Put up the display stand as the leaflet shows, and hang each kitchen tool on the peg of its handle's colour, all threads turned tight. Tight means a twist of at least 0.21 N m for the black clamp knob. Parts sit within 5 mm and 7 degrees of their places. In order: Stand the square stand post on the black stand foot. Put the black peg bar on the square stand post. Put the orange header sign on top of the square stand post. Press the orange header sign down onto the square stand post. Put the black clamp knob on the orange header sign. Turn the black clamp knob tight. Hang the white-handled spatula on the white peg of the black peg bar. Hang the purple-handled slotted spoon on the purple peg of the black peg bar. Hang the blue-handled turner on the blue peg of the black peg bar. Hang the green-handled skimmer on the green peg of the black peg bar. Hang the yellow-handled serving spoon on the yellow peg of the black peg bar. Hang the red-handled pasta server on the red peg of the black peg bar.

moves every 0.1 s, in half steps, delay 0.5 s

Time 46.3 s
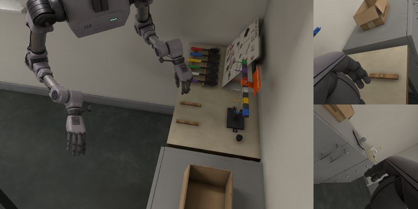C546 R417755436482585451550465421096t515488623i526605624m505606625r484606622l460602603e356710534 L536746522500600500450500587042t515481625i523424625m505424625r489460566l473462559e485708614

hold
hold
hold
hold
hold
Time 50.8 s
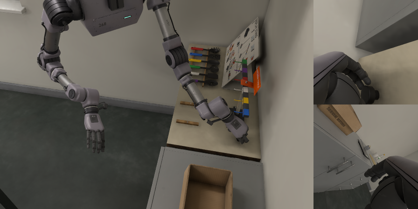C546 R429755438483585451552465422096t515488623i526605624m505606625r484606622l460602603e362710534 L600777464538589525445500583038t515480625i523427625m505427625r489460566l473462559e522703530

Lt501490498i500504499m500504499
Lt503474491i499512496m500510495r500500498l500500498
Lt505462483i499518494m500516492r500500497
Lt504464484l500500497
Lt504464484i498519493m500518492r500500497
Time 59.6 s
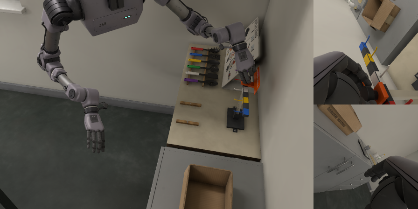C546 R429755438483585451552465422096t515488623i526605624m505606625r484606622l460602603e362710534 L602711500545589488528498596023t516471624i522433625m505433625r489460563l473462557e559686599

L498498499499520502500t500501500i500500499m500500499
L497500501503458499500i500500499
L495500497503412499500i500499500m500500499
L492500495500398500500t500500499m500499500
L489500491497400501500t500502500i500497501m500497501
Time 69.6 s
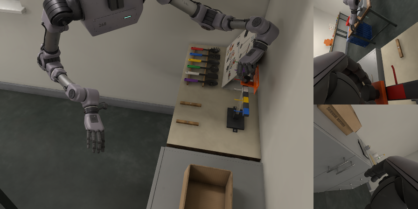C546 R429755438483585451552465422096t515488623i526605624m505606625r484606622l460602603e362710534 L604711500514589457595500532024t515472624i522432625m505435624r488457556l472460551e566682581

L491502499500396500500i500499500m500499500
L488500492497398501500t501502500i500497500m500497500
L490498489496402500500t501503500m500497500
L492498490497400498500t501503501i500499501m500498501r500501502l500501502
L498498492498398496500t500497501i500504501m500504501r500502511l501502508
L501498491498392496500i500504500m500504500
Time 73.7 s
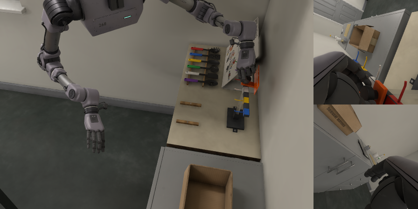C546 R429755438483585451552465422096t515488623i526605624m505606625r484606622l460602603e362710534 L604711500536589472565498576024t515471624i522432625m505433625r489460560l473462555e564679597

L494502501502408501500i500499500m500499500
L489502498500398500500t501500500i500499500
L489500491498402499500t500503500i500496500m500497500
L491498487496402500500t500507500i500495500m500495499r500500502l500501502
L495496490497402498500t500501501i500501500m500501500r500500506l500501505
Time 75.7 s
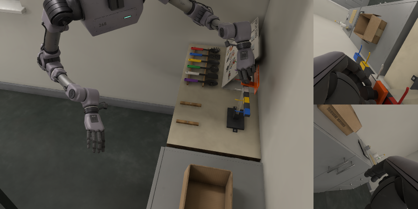C546 R429755438483585451552465422096t515488623i526605624m505606625r484606622l460602603e362710534 L603712500540589478551498586024t515471624i522433625m505433625r489460561l473463555e563680600

Lt500486496r500499499l500499499
Lr500499499l500499499
Lt501483495i499509498m500509497r500499499l500499499
Lt501481494i499510497m500510496l500499499
L500498500
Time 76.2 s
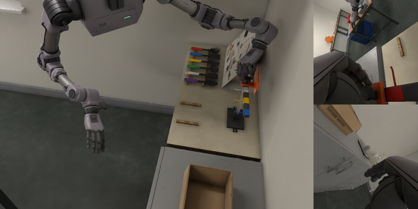C546 R429755437483585451552465422096t515488623i526605624m505606625r484606622l460602603e362710534 L604711500514589456595500532025t515472624i522433625m505432625r488459557l473462552e566682582

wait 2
Lt500489497i500506499m500506498
L500498500500494500500t500498500i500501500m500501500
L498500499501454498500t500501500i500499500m500499500
L497500498501412498500
L489500498500398500500t501500500i500499500m500499500
L490500494497400501500t500501500i500499500m500499500
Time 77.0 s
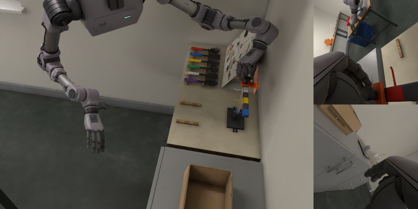C546 R429755438483585451552465422096t515488623i526605624m505606625r484606622l460602603e362710534 L603711500514589457595500532025t515472624i522433625m505433625r488457556l472460551e566682582

L490498489496404500500t500504500i500496500m500496500
L493498488497402498500t500501500i500499500m500499500r500501502l500501502
L499498490499398497500t500496500i500504500m500505500r500503510l501502509
L501498491499396497500t501483496i499508498m500509497r500502509l501502507
L497500493500418500500t500497500i500502500m500502500r500501507l500501506
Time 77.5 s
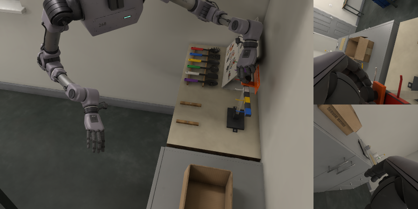C546 R429755438483585451552465422096t515488623i526605624m505606625r484606622l460602603e362710534 L603712500539590479550499587029t515475625i522431625m505430626r488457556l472460551e562682600

L495500497501460498500t501493498i500503499m500504499
L502500504502512497500t503479493i499511497m500511496r500500498l500500499
L503500507501564498500t505466486i499518494m500518492l500500497
L501500510503594499500m500517493r500500497
L500500512502600501500t503469488r500500497l500500498
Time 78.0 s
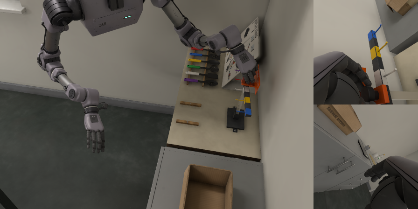C546 R429755437483585450552465422096t515488623i526605624m505606625r484606622l460602603e362710534 L603711499542590515465501594026t514473624i522432625m505432625r489460565l473462558e539708573

L502502508501602503500t503471489i499516496m500515494l500500498
L505502508501600503500t502473490i499515496m500514494r500500497l500500498
L507502507501600503500t502477492i499512497m500511496r500499497l500500498
L507502507501604503500t501481494i499510498m500509497l500499498
L507500504498602503500t501487497i499507499m500507498
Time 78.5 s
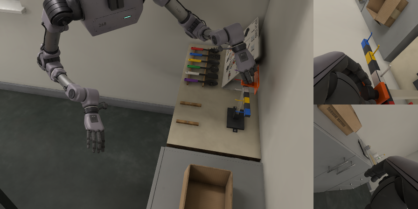C546 R429755438483585451552465422096t515488623i526605624m505606625r484606622l460602603e362710534 L603711500546589492520499598023t516471624i522433625m505433625r489460562l473462556e555692596

L502500501498568503500t500495499i500502499m500502499r500501501l500500501
L497500498499518502500t500500499i500500499m500500499
L496502500503458499500t500500499i500499500
L496502500503412499500m500499500
L491502499500400500500t501500500i500499500
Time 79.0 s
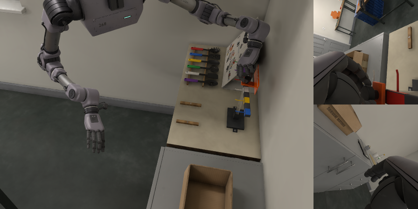C546 R429755438483585451552465422096t515488623i526605624m505606625r484606622l460602603e362710534 L604711500520589459591499542024t515472624i522432625m505433625r488459558l473462553e566681586

L490500494497400501500t501502500i500498500m500497500
L490498489496402500500t500506501i500495500m500495500r500500502l500500501
L493496488497402498500t500504501i500499500m500498500r500500507l500500505
L498498489497398498500t499497500i500504500m500504500
L501498491498398499500t500494500i500505500m500505500
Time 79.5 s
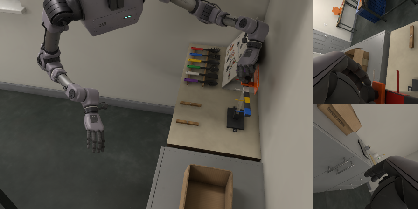C546 R429755438483585451552465422096t515488623i526605624m505606625r484606622l460602603e362710534 L604712500535590472565498576028t515474624i522431625m505431625r489460559l473462555e563680598

L499498494501416498500t500494500i500504500m500505500l500500501
L496498495503458499500t501494498i500503499m500503499
L499500502503512499500t502479493i499510497m500510496r500500497l500500498
L503500507501564498500t504466486i499516495m500517493
L502500511501594498500t504464484i499518494m500518492r500500497l500500497
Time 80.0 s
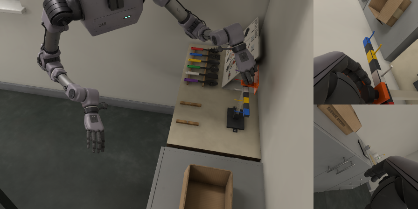C546 R429755438483585451552465422096t515488623i526605624m505606625r484606622l460602603e362710534 L603711499544589509478501597029t515475624i522431625m505431625r489460566l473462559e543705580

L501500510500600500500t503465484i498519494m500519492r500500497
L500502507501600503500t503466485r500500497l500500498
L505502508501600503500t503468487i499518495m500518493r500500497l500500498
L509502508501598503500t502474490i499514496m500514494r500500497l500500498
L509502508501604503500t501478493i499511497m500512496l500500498
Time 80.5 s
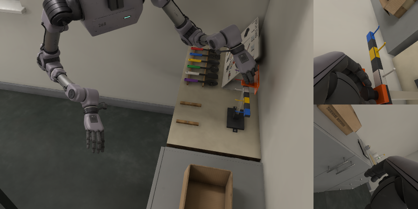C546 R429755438483585451552465422096t515488623i526605624m505606625r484606622l460602603e362710534 L603711500546589500501499600023t516471623i522433625m505432625r489460563l473462557e549699589

L505500503498602503500t501485495i499507498m500508497
L501500498498566503500t500494498i500503499m500503499r500500501l500500501
L497500498499518502500t500499500i500499500m500499500
L496500500503458499500t500501500
L496502500503412499500
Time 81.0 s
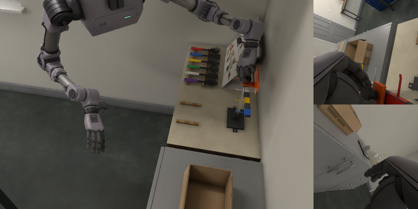C546 R429755438483585451552465422096t515488623i526605624m505606625r484606622l460602603e362710534 L604711500527589464582498557023t515471624i522434625m505433625r489460559l473462554e565680592

L492502497500398500500i500499500m500499500
L490500494498398499500t500502500i500497500m500498500
L492498490496402500500t500506500i501493500m500496499r500500502l500500501
L495496490496402500500t500503501i500497501m500499500r500500506l500500505
L498498489497398498500t500497500i500504500m500504500r500500506
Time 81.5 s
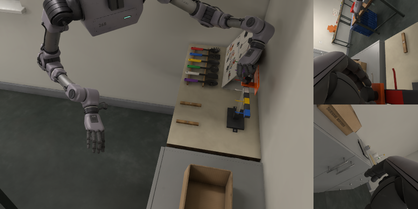C546 R429755438483585451552465422096t515488623i526605624m505606625r484606622l460602603e362710534 L604712500528589465579499561027t515473624i522432625m505430625r489460560l473462555e565680593

L500498488499394497500t500496500i500505500m500504500l500500503
L497498493501418498500t500496500i499506500m500505500
L497498498503460499500t499500500i500501500m500501500
L502500504503512499500t501485496i499507498m500507498r500500499l500500499
L503502507501564498500t503470489i499514495m500513494r500500497l500500497
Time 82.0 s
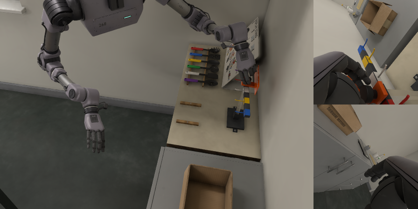C546 R429755438483585451552465422096t515488623i526605624m505606625r484606622l460602603e362710534 L603711499545589501496501600033t515476624i523428626m505428625r489460565l473462559e548700588

L501502510501594498500t504464485i499518494m500517493
L499502509502602501500t504467486i499517494r500500497
L500502507501602503500i499517494m500517493r500500497l500500498
L505502508500600504500t503470488i499516495m500516494l500500498
L508502510500600504500t502474490i499514496m500514495r500500497l500500498
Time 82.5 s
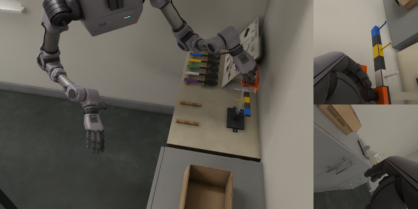C546 R429755437483585451552465422096t515488623i526605624m505606625r484606622l460602603e362710534 L603711499545589508481500598024t515471624i522433625m505432625r489460565l473462558e543705581

L507502507499604502500t502477492i499512497m500512496l500500498
L506500502499602502500t502480494i499510498m500510497r500499497l500499498
L501500498498566503500t501483495i499509498m500509497l500499498
Lt501485496i499508498m500508498r500499498l500499498
Lt501488496i500507498m500507497r500499498l500499498
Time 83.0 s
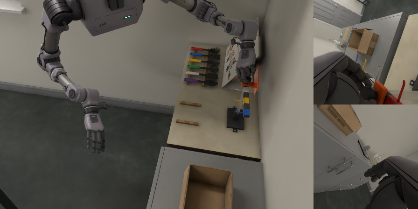C546 R429755438483585451552465422096t515488623i526605624m505606625r484606622l460602603e362710534 L604711500534589470568499573023t515471624i522434625m505432625r489460560l473462555e564680598

Lt501489497m500507498
Lt501488497r500499499l500499499
L500500500500502500500t501489497i500505499m500506498
L500500500t500496499i500502499m500502499
L501500498500494500500t500500499i500499500m500499500r500501501l500501501
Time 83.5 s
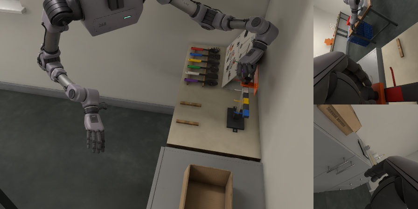C546 R429755438483585451552465422096t515488623i526605624m505606625r484606622l460602603e362710534 L603711500515589457595500532024t515471624i522433625m505432625r488459557l472461552e566682582

L499502497501452498500t500501500
L496502500501412498500i500499500m500499500
L491502499500398500500t500501500i500499500m500499500
L493500493497400501500t500503500i500497500m500498499
L493498488497400498500t500504500i500495500m500497499
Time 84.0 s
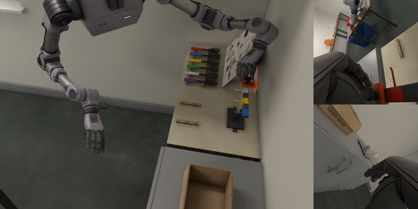C546 R429755438483585451552465422096t515488623i526605624m505606625r484606622l460602603e362710534 L604711500515589457594500534026t515473624i522433625m505431625r488458556l472460551e566682582

L494496491497402498500t500502501i500499500m500499500r500500502l500500502
L498498492497398498500t500497500i500504500m500504500r500501510l500502508
L501498491499394497500t500496500i500504500m500504500r500501509
L497500493501418498500t500496500i500505500m500504500
L493500496503462499500t500501500i500499500m500504500
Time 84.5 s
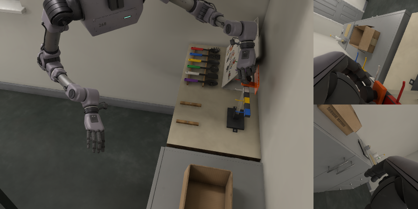C546 R429755438483585451552465422096t515488623i526605624m505606625r484606622l460602603e362710534 L603712500543589486534499594033t515476624i523429625m505428625r488459557l473461552e558687599

L501500506503518499500t501492498i500504499m500503499
L505500508501570498500t502476492i499511497m500510496r500500497l500500498
L502500508501598498500t504465485i499517494m500515493
L499500509502602501500t504463483i498520493m500518492r500500497l500500497
L502502508501602503500r500500497
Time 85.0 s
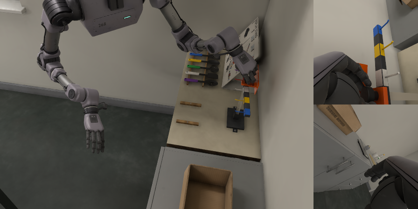C546 R429755437483585450552465422096t515488623i526605624m505606625r484606622l460602603e362710534 L603711499541589517460501592028t515474624i522432625m505431625r489460566l473463560e537709570

L506502506501600503500t503466485l500500498
L507500507501602503500t503469487i499517495m500516494r500500497l500500498
L507500504498604503500t502473490i499514496m500513495r500499497l500500498
L506500502498600503500t501482494i499509497m500508497r500500498
L501498498499562502500t500495498i500503499m500503499r500500501l500500501
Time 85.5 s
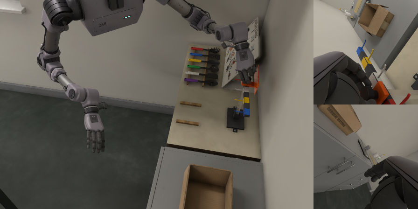C546 R429755438483585451552465422096t515488623i526605624m505606625r484606622l460602603e362710534 L603712500543589483539499592023t516470623i522433625m505432624r489460562l473463557e559685600

L497498498499514502500t500500499i500499500m500500499
L497500501503454499500t500501500m500500499r500500502
L496500500503410499500i500499500m500499500
L489502498500398500500t501500500i500499500
L492500495497400501500t500503500i500497500m500498500
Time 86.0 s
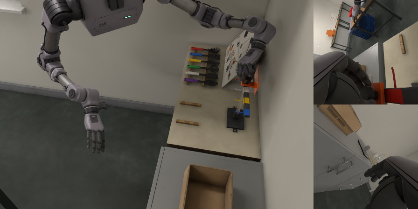C546 R429755437483585450552465422096t515488623i526605624m505606625r484606622l460602603e362710534 L604712499516589457594500534024t515471623i522433625m505432625r488459559l473463555e566682582

L493498488496402500500t500507500i501495500m500496500r500500502l500500501
L495498490497402498500t499503501i500499501m500499501r500501505l500500504
L498498492498396496500t500498501i500503501m500503501
L500498493499392497500r500500503
L497500493500422500500t500495501i499506500m500505500
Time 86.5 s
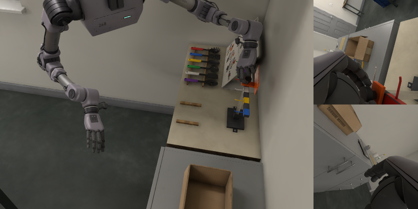C546 R429755438483585451552465422096t515488623i526605624m505606625r484606622l460602603e362710534 L604712500539590480548499588029t516473623i523430625m505429625r489459561l473463556e561682600

L495500497503468499500t500498499i500503499m500502499
L501500506504524498500t501482495i499511497m500509497r500500498l500499498
L503500507501574498500t503469488i499516495m500514494r500500497l500500497
L504500509501598498500i499516495m500514494r500500497
L502500508502602501500t503470488i499517494m500515494r500500497l500500498
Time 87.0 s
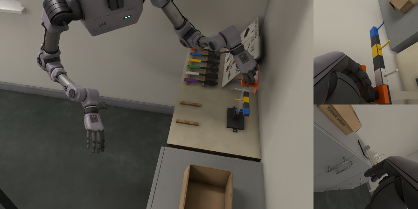C546 R429755437483585450552465422096t515488623i526605624m505606625r484606622l460602603e362710534 L603711499542590515463501593028t515474625i522431626m505430626r489460566l473463560e538709573

L501500506501602503500t502473490i499516495m500513495r500500497l500500498
L505500508500598504500t502475491i499515496m500512496r500500497l500500498
L507500507500598504500t502478493i499512497m500510497r500500497l500500498
L508500505499606502500t502481494i499511497m500509497r500499497l500500498
L504498500498600503500t501484496i499509498m500507498l500499498
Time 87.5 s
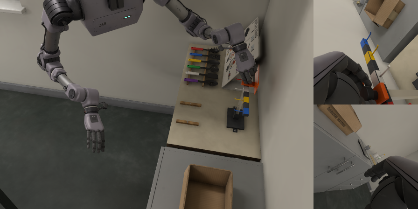C546 R429755438483585451552465422096t515488623i526605624m505606625r484606622l460602603e362710534 L603712500545589491523498597023t515471624i522433625m505433625r489460562l473463557e555691597

L499498497498556503500t501487496i499508498m500506498r500499498l500499498
L498498496499518502500t501488497r500499498l500499498
Lt501489497i499507498m500505498
Lt501488497i499508498m500506498r500499499l500499499
Lt501486496
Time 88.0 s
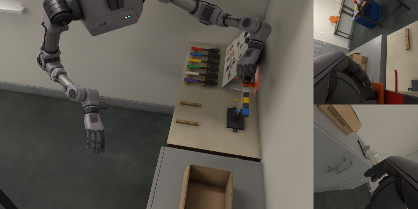C546 R429755438483585451552465422096t515488623i526605624m505606625r484606622l460602603e362710534 L604712500518589458592499539024t515472624i522433625m505432625r488459558l473462554e566682585

Lt501485496i499509498m500507498r500499500l500499499
Lt500490498i500506499m500505499
Lt500498500i500501500m500501500l500501500
L499500502500488500500t500501500i500499500m500499500r500501500l500501501
L497502501501444498500
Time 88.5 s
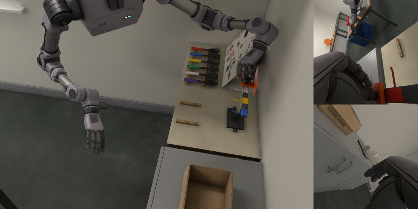C546 R429755438483585451552465422096t515488623i526605624m505606625r484606622l460602603e362710534 L604712500515589457595500532025t516472624i522433626m505432625r488457556l472460551e566682581

L496502500501406498500t500501500i500499500m500499500
L491502499500398500500t500501500i500499500m500499500
L493500493497400501500t500504500i500496500m500497500
L493498488496402500500t500505500i500495499m500496499r500501504l500501503
L495498490497400498500t500498500i500504500m500502500r500502510l500501508
L498498492499396497500t500495500m500505500
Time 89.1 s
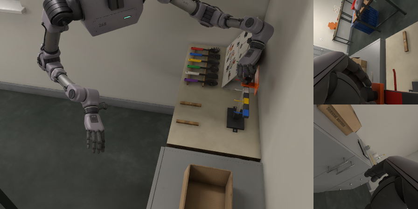C546 R429755438483585451552465422096t515488623i526605624m505606625r484606622l460602603e362710534 L604712500530589467576499565028t515474624i522432626m505429626r488458556l473461552e564680594

L501498491499392497500
L497498493501426498500t499500500i500499500m500505500
Lt501489497i499508498m500504498l500500499
L503500507502528497500t503477493i499514496m500510496r500500497l500500497
L502502508501576498500t503477493
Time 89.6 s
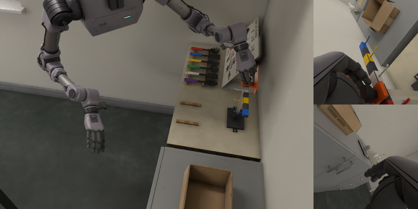C546 R429755438483585451552465422096t515488623i526605624m505606625r484606622l460602603e362710534 L603712499545589503492500600030t515475625i522432626m505430626r489460564l473462558e547701586

L501500510502598501500t502477493i499514496m500510496r500500497l500500498
L501500510501602503500r500500497l500500498
L502502508501602503500t502479494i499513497m500509497l500500498
L505502508501598503500t502481495i499511497m500508498r500500497l500500498
L507500507498600503500t501484495i499509497m500506498r500499497l500500498
